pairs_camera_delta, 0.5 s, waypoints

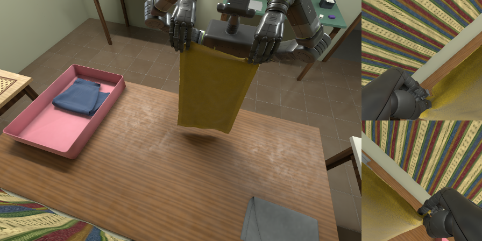R 19 -267 621, -8 69 72, -16 70 -70, 0, tips 8 60 114, 21 51 125, 3 67 129, -12 80 122, -27 83 109. L 242 -207 584, -7 69 72, 39 -64 66, 0, tips 19 -38 125, 21 -53 126, 3 -50 127, -13 -47 121, -28 -49 109. Base. Camera 870, 2 -57 -82

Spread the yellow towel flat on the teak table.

R: position x=+5 y=-17 z=+13 rotation rx=+0.8 ry=+0.3 rz=-0.1 thumb thumb_x=+14 thumb_y=+21 thumb_z=-17 index index_x=-2 index_y=-23 index_z=-12 middle middle_x=+1 middle_y=-13 middle_z=-4 ring ring_x=+0 ring_y=+0 ring_z=+0 little little_x=+0 little_y=+0 little_z=+0 | L: position x=+8 y=-16 z=+13 rotation rx=+1.2 ry=+0.5 rz=-0.3 thumb thumb_x=+2 thumb_y=-46 thumb_z=-28 index index_x=-3 index_y=+30 index_z=-15 middle middle_x=+3 middle_y=+16 middle_z=-9 ring ring_x=+0 ring_y=+0 ring_z=+0 little little_x=+0 little_y=+0 little_z=+0 | base forward=+0 left=+0 turn_left=+0.0
